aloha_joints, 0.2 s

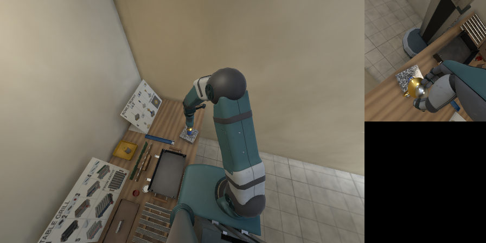R joints -34 42 109 30 -153, 476 251 278, 60 8 -80, -79 -11 -60, 38, tips 15 21 124, 21 73 125, 4 73 125. Torso joints 869. Camera 6 191 1026, 51 13 -85, 26 -97 0
[-0.602, 0.725, 1.897, 0.521, -2.672, 0.39, 0.015, 0.021, 0.124, 0.021, 0.073, 0.125, 0.004, 0.073, 0.125, 0.869]

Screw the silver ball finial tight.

[-0.602, 0.725, 1.896, 0.521, -2.669, 0.34, 0.015, 0.026, 0.124, 0.021, 0.069, 0.125, 0.004, 0.068, 0.125, 0.869]
